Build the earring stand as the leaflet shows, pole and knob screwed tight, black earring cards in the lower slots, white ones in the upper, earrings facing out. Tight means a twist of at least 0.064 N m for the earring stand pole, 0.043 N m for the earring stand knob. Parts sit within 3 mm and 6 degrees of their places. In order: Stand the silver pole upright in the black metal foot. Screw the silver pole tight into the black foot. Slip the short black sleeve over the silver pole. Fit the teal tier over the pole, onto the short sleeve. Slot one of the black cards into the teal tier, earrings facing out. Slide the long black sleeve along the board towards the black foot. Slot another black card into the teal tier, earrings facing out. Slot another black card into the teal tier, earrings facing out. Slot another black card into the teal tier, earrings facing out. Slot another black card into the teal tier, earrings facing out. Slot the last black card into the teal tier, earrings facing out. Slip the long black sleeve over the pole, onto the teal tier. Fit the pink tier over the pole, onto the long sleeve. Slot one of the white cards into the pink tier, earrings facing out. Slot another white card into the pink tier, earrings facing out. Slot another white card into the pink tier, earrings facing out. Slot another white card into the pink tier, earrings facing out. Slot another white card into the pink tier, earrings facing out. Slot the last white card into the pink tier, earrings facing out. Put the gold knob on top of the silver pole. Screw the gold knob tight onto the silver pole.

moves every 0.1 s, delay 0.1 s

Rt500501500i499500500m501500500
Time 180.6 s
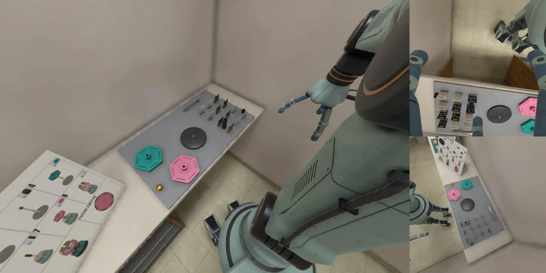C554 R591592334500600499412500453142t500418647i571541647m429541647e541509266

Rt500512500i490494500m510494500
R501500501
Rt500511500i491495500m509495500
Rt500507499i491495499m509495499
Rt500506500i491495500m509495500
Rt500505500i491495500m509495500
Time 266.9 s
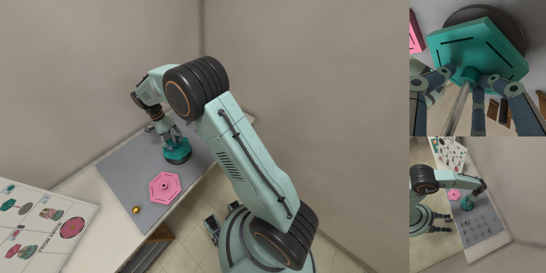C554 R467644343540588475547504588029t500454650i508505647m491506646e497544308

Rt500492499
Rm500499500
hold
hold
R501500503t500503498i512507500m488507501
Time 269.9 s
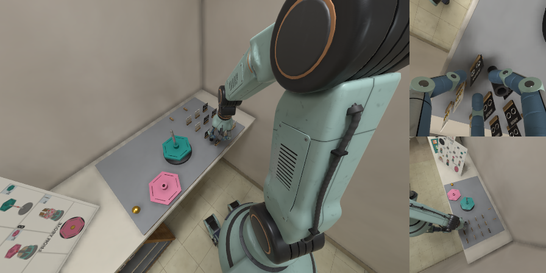C554 R520642352494600505425492566036t500474647i522513646m477513646e536516291

R499513501
R499514501t500506500i496498500m504498500
R500511500t500506500i496498500m504498500
R500506500t500506500i496498500m504498500
Rt500506500i496497500m504498500
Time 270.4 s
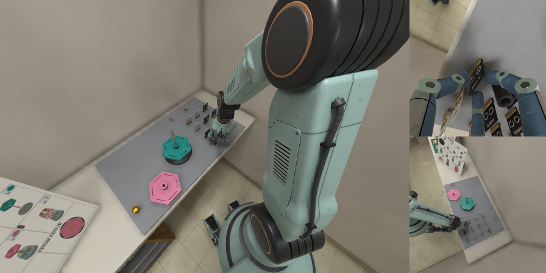C554 R519648352494600505425492566022t500483647i517510646m483510647e535518295

Rt500506500i496497500m504497500
R500500500t500506500i496497500m504497500
Rt500506500i496498500m504497500
Rt500506500i496498500m505498500
Rt500506500i496498500m505498500
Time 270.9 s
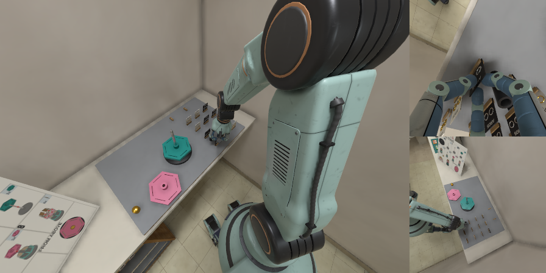C554 R519648352494600505425492566008t500491647i512507647m488507647e535518295

Rt500501499i496497500m505497500
Ri500499500m505496500
Ri500499499m506495499
Rt500504498i497498498m503497498
R500499500t500508497i492495496m505496496
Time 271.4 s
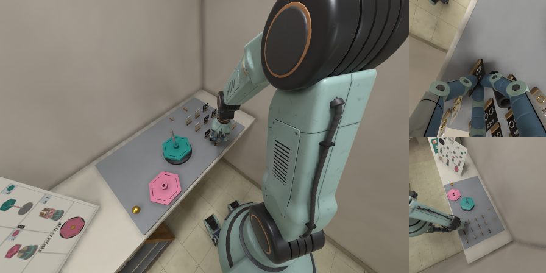C554 R519648352494600505425492566004t500491647i510506647m493505648e535518295

R500494500t500510495i490494495m507495494
R498487499500502500500t500509496i492494496m507494495
R489479496499510501500m508494495
R478474492498521501500m507494495
R468473487496533501500
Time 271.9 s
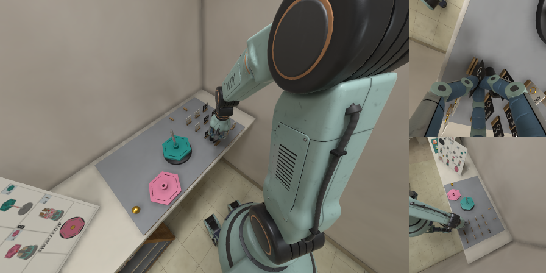C554 R514639350494600505437492577000t500492647i507505646m494505646e535515289

R461472485496543501500
R459471485496547501500
R459471484495547502500
R457470481496542502500
R453468476496539501500
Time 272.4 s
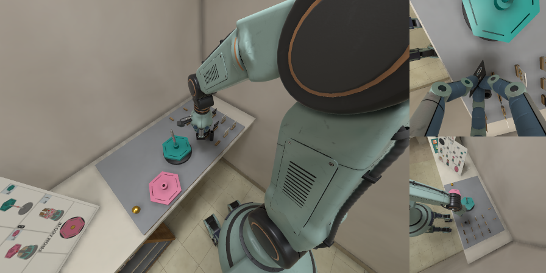C554 R492623341496600502515498599000t500492647i507505646m494505646e534512279

R451470474497533501500
R450474474497530501500
R451483480497531501500
R453495488497533501500
R457511500497536500500
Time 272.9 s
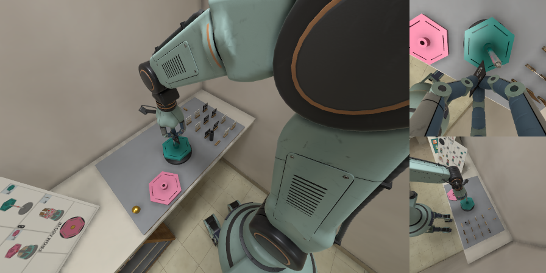C554 R466612330497600501570502572000t500492647i507505646m494505646e529513279

R465525511497536500500
R475535515498530501500
R485539513498522501500
R494531508499511501500
R499519503500504500500
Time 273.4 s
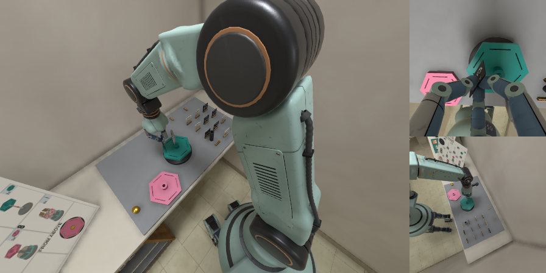C554 R454628335498600498595503532000t500492647i507505646m494505646e515521289

R501510500
R500505500
hold
hold
hold
R501504499502499502500
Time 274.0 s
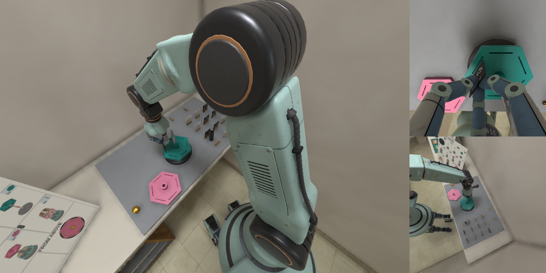C554 R454631335498600498595503531000t500492647i507505646m494505646e513522290

R501507499503499503500
R500507499
R500506500
hold
R500501500
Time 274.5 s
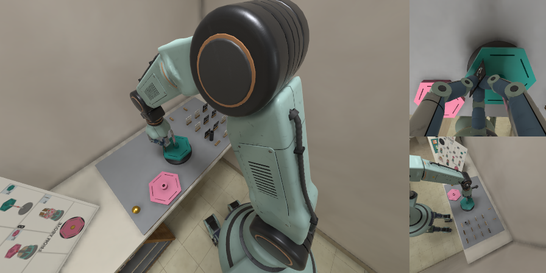C554 R454634335495600501595504532000t500492647i507505646m494505646e514522290

hold
hold
R500502500
R500504500
R499506500
R498507499
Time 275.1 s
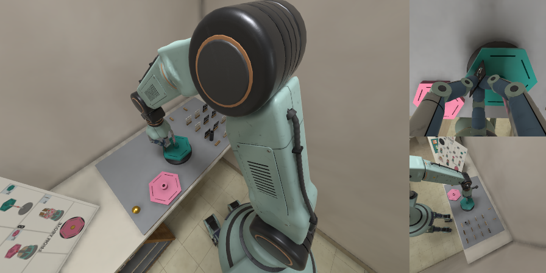C554 R454635335495600501595504532000t500492647i507505646m494505646e513523291

R499506499501500499500
R500504500
R500502500500500500500
hold
hold
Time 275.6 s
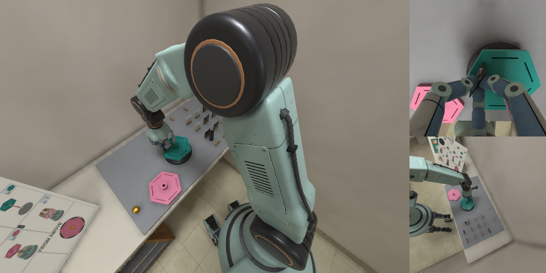C554 R454638335496600501595504532000t500492647i507505646m494505646e512523291

Rt500506497i495496497m505495496
R500499500t500496499i503500499m497500499
Rt500488499i512505500m488505500
R500498500t500485500i515507501m485507501
R500491500t500485500i514507501m486507501
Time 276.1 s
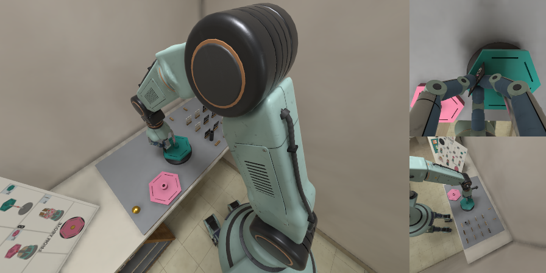C554 R454637335496600501595504532018t500483646i515508646m486508646e512523291

R502481497500496500500t500492501i507504501m492504501
R509472487501482499500t500497500m497502500
R517468477501468499500
R525472474501459499500
R532479477501455498500
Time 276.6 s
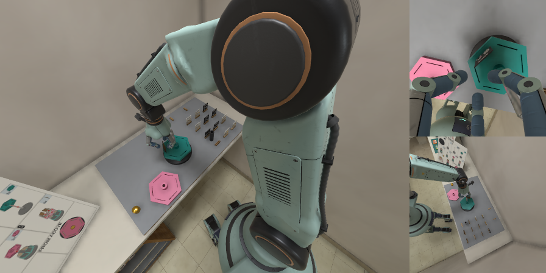C554 R461624327496600501573502568034t500475647i522512647m478513647e523515282

R540488486501455498500
R547496498500458498500
R551505512500463498500
R551513524501465498500
R549517535501463498500
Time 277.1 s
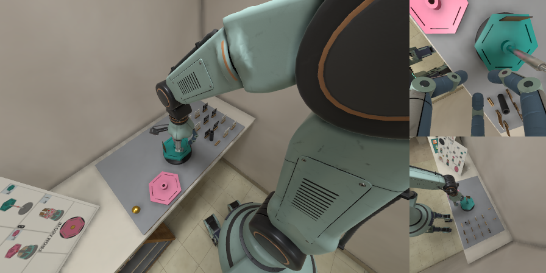C554 R486623329497600500505500600034t500475647i522512647m478513647e535511275

R544518541500461497500
R539518546501460498500
R535517548501461498500
R530517544501466498500
R525517539501471498500
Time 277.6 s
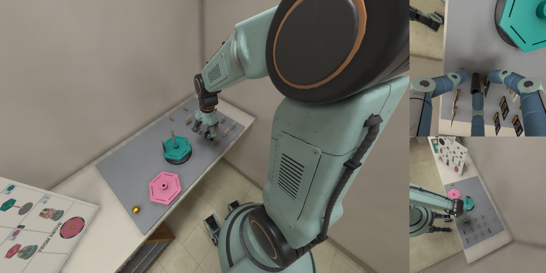C554 R506632352499600499438500579034t500475647i522512647m478513647e533516289

R516516526501482499500
R508514513501492499500
R503509505501497499500
hold
hold
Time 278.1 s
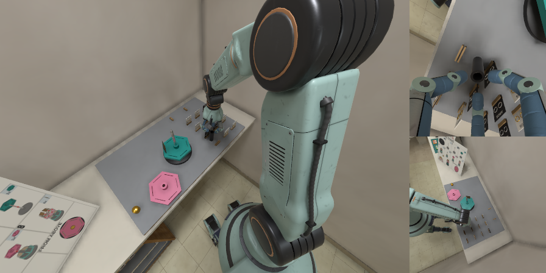C554 R511638359500600499425501566034t500475647i522512647m478513647e532519296

R500500500
R500501500t500505500i496498500m504497500
R500506500
R500511500t500505500i496497500m504497500
R500512500t500505500i495497500m505497500
R501512500t500505500m505498500
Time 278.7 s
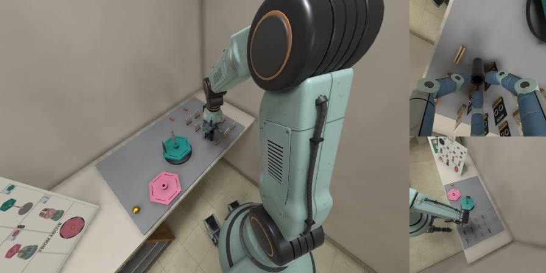C554 R511642359501600499425501566024t500481647i517510647m482510647e531520298

R500511500t500505500i495498500m505498500
R500509500t500501500i499500500m501500500
R500506500t500503498i494497497m505496497
Rt500507497i490494495m509494495
Rt500509495i488493493m512492493
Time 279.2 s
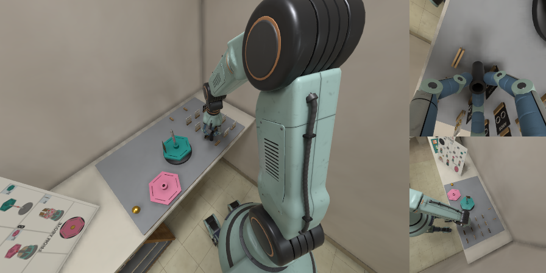C554 R511645359501600500425501566018t500483647i515508647m485509647e530522301

Rt500509496i489494494m511493494
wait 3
R500499500
R499495499
R497490496
R491491487
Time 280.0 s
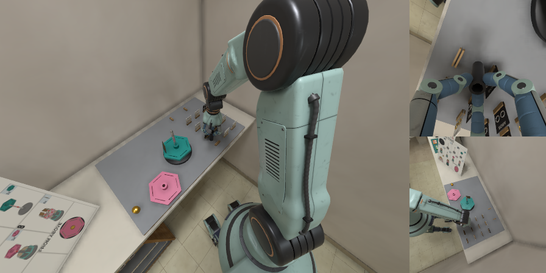C554 R510643358501600500425501566018t500483646i515508646m485509646e531521299

R485495477
R483498474
R484500477
R489503484
R495506491
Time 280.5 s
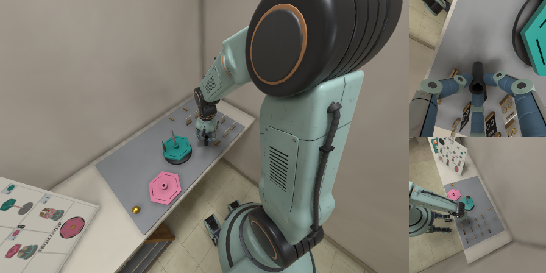C554 R503642347501600500425501566018t500483646i515508646m485509646e530518292

R498508497
R499508499
R500505500
R500502500
hold
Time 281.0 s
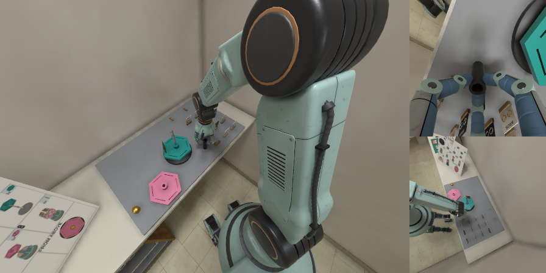C554 R502645346501600500425501566018t500483646i515508646m485509646e529519294

hold
R500501500t500504498i495497497m505496497
Rt500499500i499500500m501500500
R500502500t500498500i502501500m498501500
Rt500496500i503502500m496502500
Rt500492500i507504500m493504500
Rt500492500i507504500
Rt500495500i505503500
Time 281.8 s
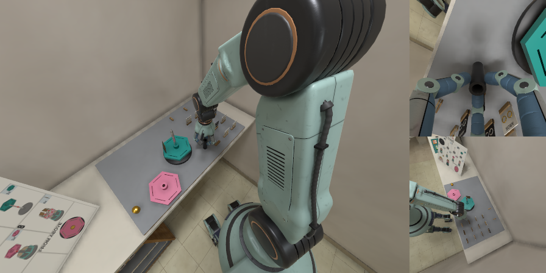C554 R502646346501600500425501566029t500477646i519511646m480511646e528519294

hold
hold
hold
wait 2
R500495500
R500486500
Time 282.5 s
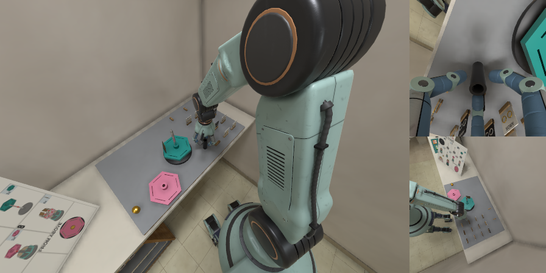C554 R502645346501600500425501566037t500474646i523513646m477513647e529518293

R502483506500500501500
R505486516501500502500
R507493528502500503500
R508500539504500504500
R507505537504500503500
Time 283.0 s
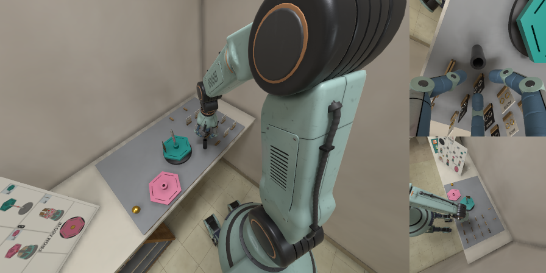C554 R505639358496600503425495566037t500474646i523513646m477513647e531519295

R504508524502500502500
R502507511
R501503503
R500501500501500500500
hold
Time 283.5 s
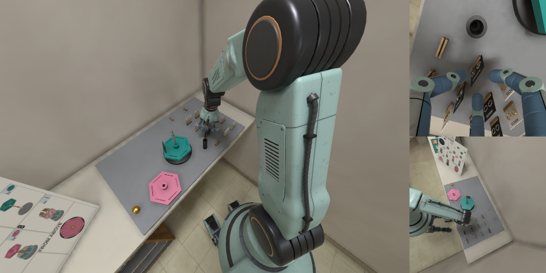C554 R506642364494600505425492566037t500474646i523513646m477513647e530522300

hold
R499507501t500505500i496498500m505497500
R499513501
R499514501
R499511501t500505500i496498500m505497500
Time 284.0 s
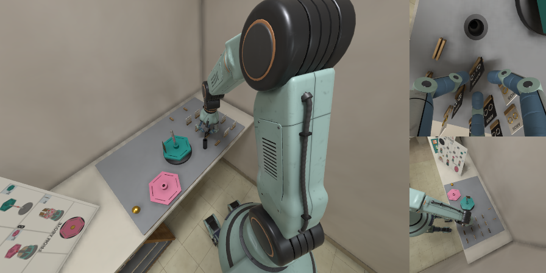C554 R505646365494600505425492566028t500478646i520511646m481511647e529523302

R500506500t500505500i496498500m505497500
Ri496498500m505497500
Rt500505500i496498500m505497500
R500500500t500505500i496498500m505497500
Ri496498500m505497500
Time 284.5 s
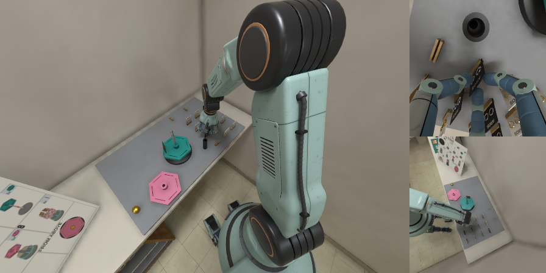C554 R505648365494600505425492566014t500485646i514509646m488507647e529524303

Rt500505500i496497500m505497499
Rt500505500i496497500m505497499
Ri496497500m505497500
Rt500499500i496498500
Rt500499500i496497500m500499500
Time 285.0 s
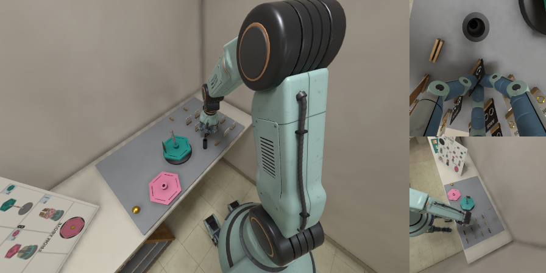C554 R505648365494600505425492566004t500490647i509505647m493505648e529524303

Ri495497500
R500499500i495497500m499500499
R500494500t500504498i496498497m506496497
R499487498t500508496i493496494m511494494
R493480491499505500500i493496494m512493494
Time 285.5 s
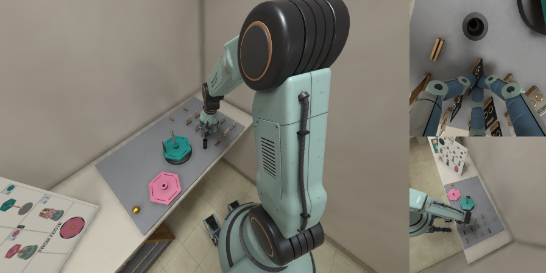C554 R505645364494600505425492566001t500489647i506504647m494503647e530523301

R485474482498512500500
R476470470497520500500
R470470461496526500500
R468470456496528499500
R468471455496527499500
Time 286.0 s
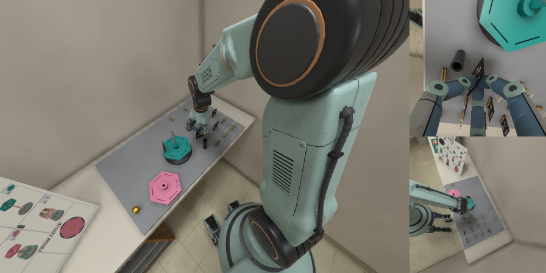C554 R492629347496600503456496590000t500490646i507503646m495503647e531515286

R468474454496525500500
R466479455496524500500
R462490465496524499500
R459501477496525499500
R460515490496523499500
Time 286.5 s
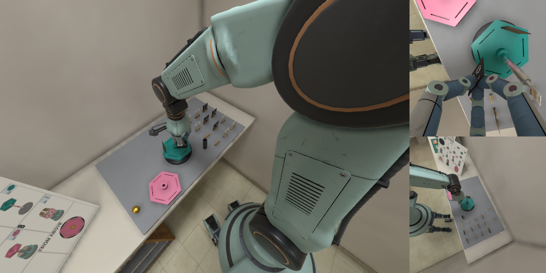C554 R473621327499600499501501600000t500490646i507503646m495503647e529513279

R467523499497518499500
R480522501498511500500
R492516500
R499509500
R500505500
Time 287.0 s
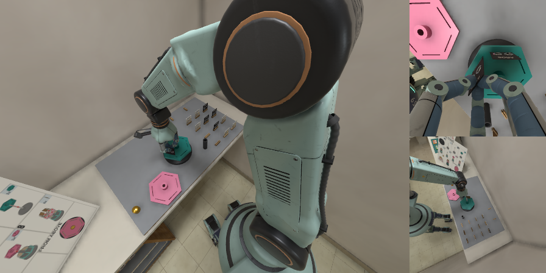C554 R464630327500600496519504598000t500490646i507503646m495503647e520518285

hold
hold
hold
R501499501500500498500
R501499502499500496500
R500500502499500495500
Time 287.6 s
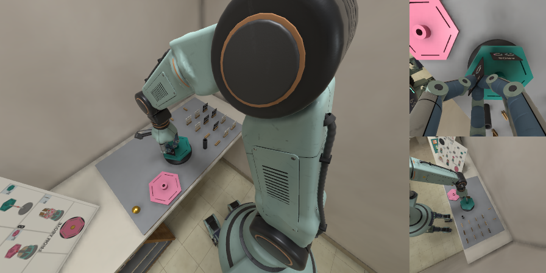C554 R464631327501600496519504598000t500490646i507503646m495503647e519518286

R500500502499500496500
R500502501
R500504500
hold
hold
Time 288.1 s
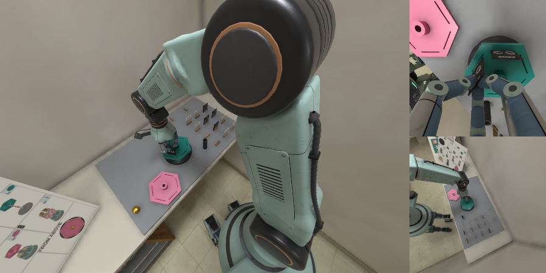C554 R464632327506600495520504598000t500490646i507503646m495503647e517520287

hold
R500503500501500500500
R501506499
R500506499
R500505500
hold
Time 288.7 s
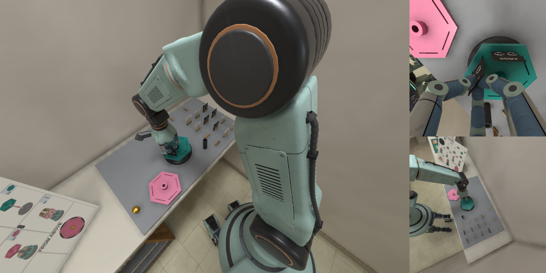C554 R464634327506600496520503598000t500490646i507503646m495503647e516520288

hold
hold
R500502500
R500504500
R500506499
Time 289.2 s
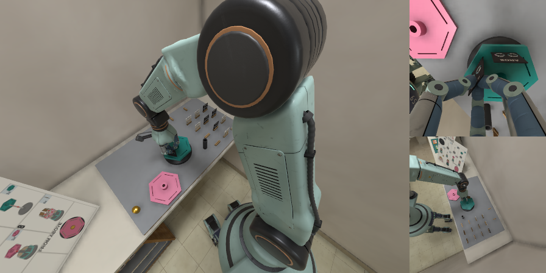C554 R464635327506600495520503598000t500490646i507503646m495503647e516520288

R499506499
R499505499
R500504500500500499500
hold
hold
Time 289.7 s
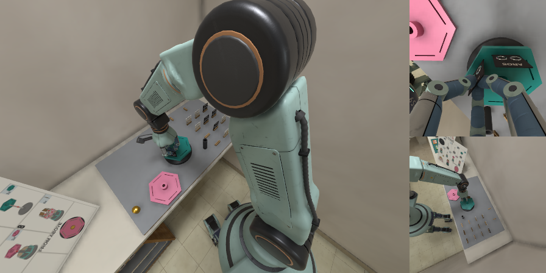C554 R464638327507600496520503598000t500490646i507503646m495503647e514521289

hold
Rt500503499i496498498m505497498
R500499500t500501500i499500500m501500500
Rt500498500i502501500m498501500
R500499500t500496500i504502500m496502500
R502492499501499500500t500489499i509505499m489506499
R506485498501496500500t500483499i514508500m484509499
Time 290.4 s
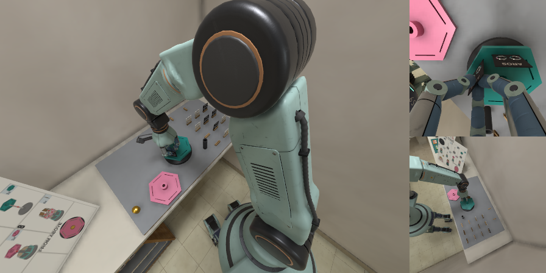C554 R464637327507600496519503598006t500487647i509505646m492505647e516520288

R522486496502486501500t500489500
R538491496503475501500m491505500
R545496503504471500500
R545499515504472499500i501501500
R538501533504477499500
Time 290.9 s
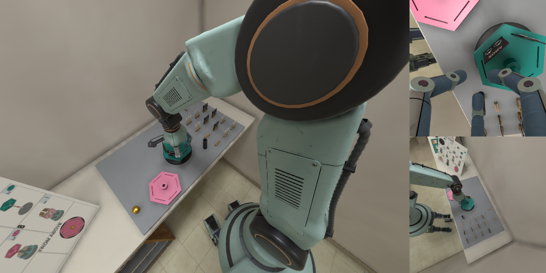C554 R481632328505600503482498598036t500474647i522512646m478513646e528514281

R531503547503483499500
R525504554502487498500
R522505557502488498500
R521506557503487498500
R520507558503485498500
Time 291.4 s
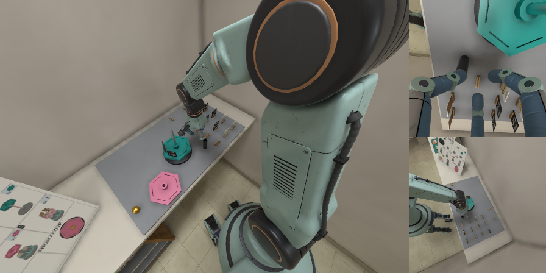C554 R496633354505600509453495588036t500474647i522512646m478513646e528518292

R517508559504483498500
R514509559504483498500
R510510554504485498500
R506512546503488498500
R503513530502492499500
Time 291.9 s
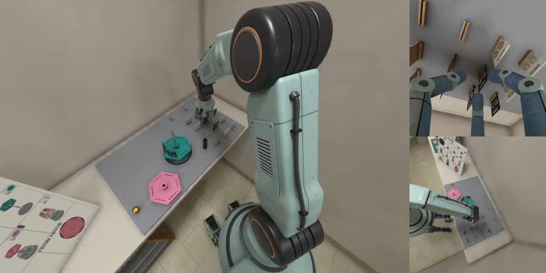C554 R503638384504599515429492570036t500474647i522512646m478513646e526529309

R501512515502496499500
R500507506
R499503502
hold
hold
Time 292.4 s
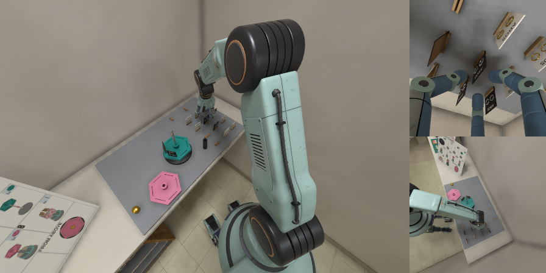C554 R504642391504598517425492566036t500474647i522512646m478513646e526531313

R499507500t500505500i496498500m504498500
R498513501
R498514501t500505500i496498500m504498500
R499511500t500505500i496498500m504498500
R500506500t500505500i496498500m504498500
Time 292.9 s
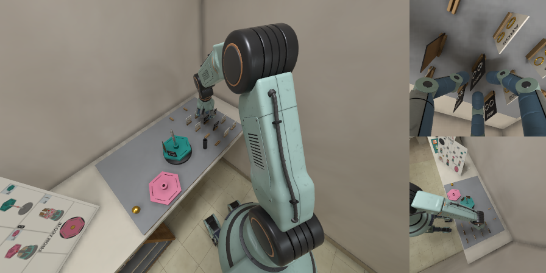C554 R503647391504598517425492566027t500479647i518511646m481511646e524534315

Rt500505500i496498500m504498500
R500500500t500505500i496498500m504497500
Rt500505500i496498500m504497500
Rt500505500i496497500m504497500
Rt500505500i496497500m504498500
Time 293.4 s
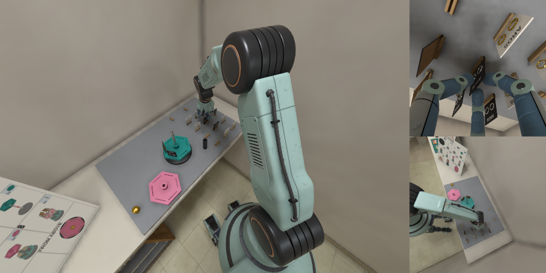C554 R503648391504598517425492566013t500487647i513508647m487508647e524534315

Rt500505500i496497500m504498500
Rt500505500i495498500m504498500
Rt500501500i497499500m504497500
Ri500500499m505497499
Rm505496499
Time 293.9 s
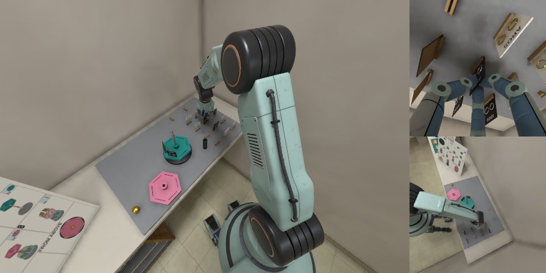C554 R503648391504598517425492566004t500491648i509506647m491506647e524534315

R500499500t500504498i497497498m503498498
R500494500t500508497i492495497m506496496
R499488500500501501500t500510495i490494495m508495494
R493482498499509502500m508494495
R486479495499519504500t500508496
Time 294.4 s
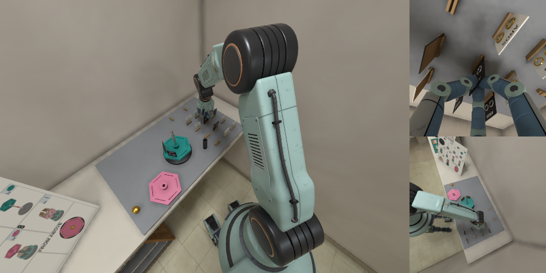C554 R503644391504599517427491568000t500492647i507505646m494505646e525532313

R479481491498530506500i493494496m506494496
R474483488497539508500
R472486485497543508500
R474489483496543508500m507495495
R476491481496544507500
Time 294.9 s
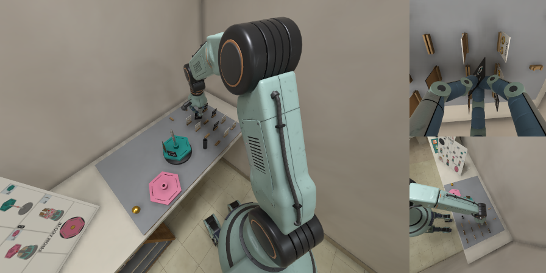C554 R490635384501599511485489598000t500492647i506505646m494505646e522530309

R477492480496544507500
R477493479495545506500
R476494479494544506500
R475495482494544505500
R474495485494544504500
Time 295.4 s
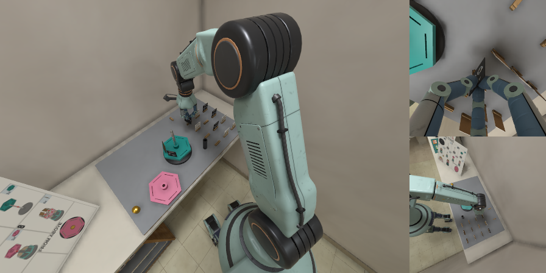C554 R477631373496600504564500577000t500492647i506505646m494505646e519528305

R474495486493544503500
R473496486493545503500
R474496484493545502500
R477496481492544501500
R481496474491544501500
